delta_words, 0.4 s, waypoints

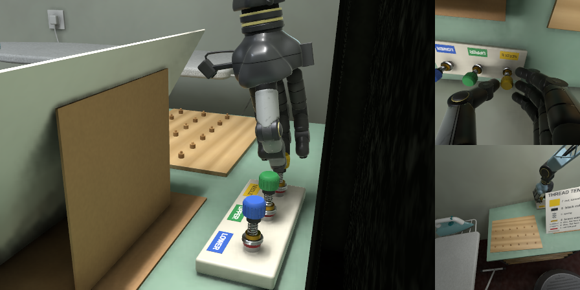R 100 221 599, 19 98 -7, 28 2 96, 31, tips 0 -28 176, 30 23 177, 0 26 179, -30 21 177. Camera 1077, 1 34 94, 100 -2 0

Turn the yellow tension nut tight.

R left 1 down 1 near 2 tipaway 1 ccw 37 open 3t500498500i500503500m500502500r500506501
